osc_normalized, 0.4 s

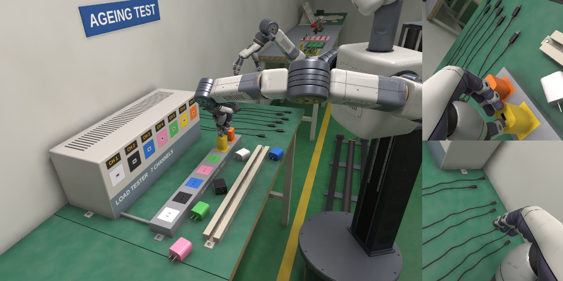R 356 -484 210, 0 0 -100, 100 0 0, 96, tips 15 -12 123, 21 106 124, 4 106 125, -13 107 122, -28 104 102. L 568 -91 111, 13 -13 -98, 67 74 -1, 10, tips 15 -34 124, 24 -59 126, 6 -59 126, -10 -40 66, -21 -39 59. Base. Camera 725 856 608, -10 -87 -49, -99 16 -7

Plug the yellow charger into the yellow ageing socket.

[0.000, 0.000, 0.000, 0.000, 0.000, 0.000, -1.00, 0.000, 0.000, 0.000, 0.000, 0.000, 0.000, 0.000, 0.000, 0.000, 0.000, 0.000, 0.000, 0.000, 0.000, 0.000, 0.013, 0.001, -0.008, 0.149, 0.155, 0.000, 1.00, 0.012, -0.120, -0.047, -0.012, 0.061, -0.022, -0.003, 0.062, -0.028, 0.000, 0.000, -0.022, -0.002, -0.005, -0.015, 0.000, 0.000, 0.000]
